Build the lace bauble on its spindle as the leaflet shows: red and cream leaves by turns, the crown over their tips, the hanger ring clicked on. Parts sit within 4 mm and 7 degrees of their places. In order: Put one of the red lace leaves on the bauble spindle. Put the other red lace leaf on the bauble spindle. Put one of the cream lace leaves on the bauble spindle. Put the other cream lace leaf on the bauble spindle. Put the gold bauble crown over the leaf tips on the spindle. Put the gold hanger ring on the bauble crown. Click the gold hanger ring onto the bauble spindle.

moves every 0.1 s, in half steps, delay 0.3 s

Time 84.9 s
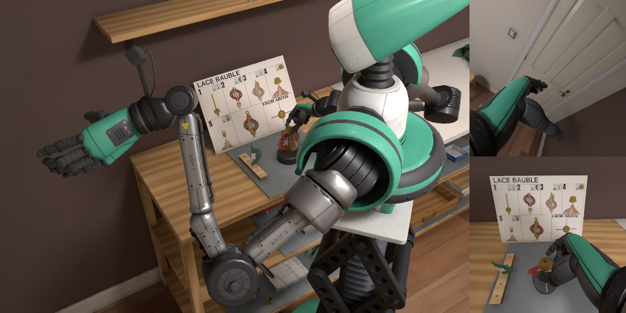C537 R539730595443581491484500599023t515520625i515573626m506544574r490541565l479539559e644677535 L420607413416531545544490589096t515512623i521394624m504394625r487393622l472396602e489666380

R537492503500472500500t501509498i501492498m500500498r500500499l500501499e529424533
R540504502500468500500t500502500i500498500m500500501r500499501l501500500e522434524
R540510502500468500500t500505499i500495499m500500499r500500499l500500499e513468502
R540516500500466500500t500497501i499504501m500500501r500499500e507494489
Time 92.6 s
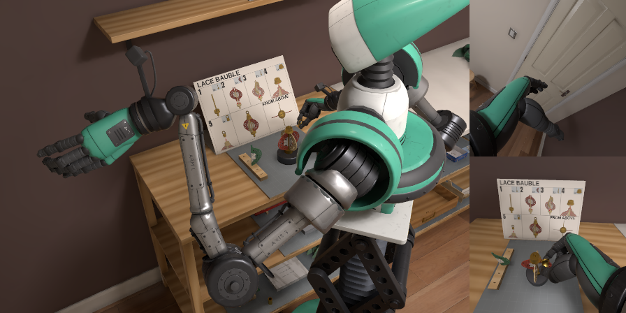C537 R548724594444582487478500598005t517530625i516556626m507544565r490542558l478541553e639687514 L420607413416531545544490589096t515512623i521394624m504394625r487393622l472396602e489666380

Rm500499502r500499502
Rl501500502
hold
hold
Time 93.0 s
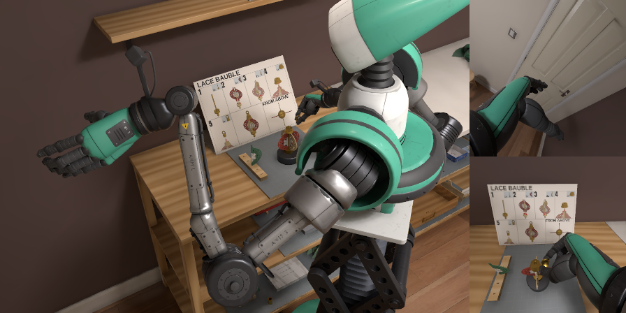C537 R546722595443582491485500599006t516530625i516556626m507545564r490543557l478541552e637688515 L420607413416531545544490589096t515512623i521394624m504394625r487393622l472396602e489666379

R494500500500502500500e499502503
R485502500500506500500e496504508
R477502499500508500500e491508511
R470502499500508500500e479516507
R470506499500508500500e476518503
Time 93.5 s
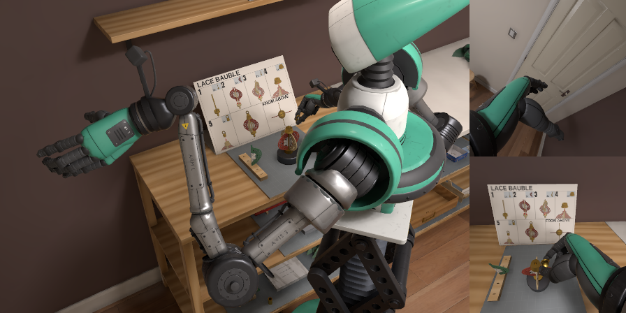C537 R546722595443582492486500599005t516530625i516556626m507544566r490542559l479541554e637688515 L420607413416531545544490589096t515512623i521394624m504394625r487393622l472396602e489666380

R477508499500508500500e483514505
R487510498e496504508
R496510499e504498507
R500510500e506496505
